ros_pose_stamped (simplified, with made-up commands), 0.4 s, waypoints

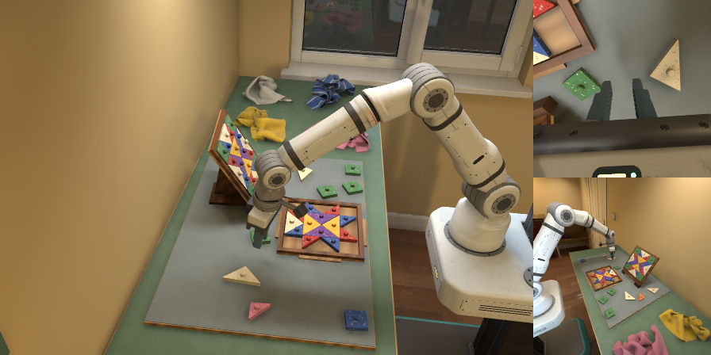R 643 194 86, 12 -4 -99, 26 97 -1, 26. Base. Camera 522 1093 925, 10 -81 -58, -99 -13 2
pose: {position: {x: 0.6427, y: 0.1936, z: 0.0859}, orientation: {x: 0.131, y: 0.989, z: -0.013, w: 0.063}}
gripper: {position: 0.0256}
base: {forward: 0.0000, left: 0.0000, turn_left: 0.000}

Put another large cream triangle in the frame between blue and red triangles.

pose: {position: {x: 0.6726, y: 0.2571, z: 0.0711}, orientation: {x: 0.208, y: 0.978, z: -0.004, w: 0.007}}
base: {forward: -0.0004, left: 0.0000, turn_left: 0.000}
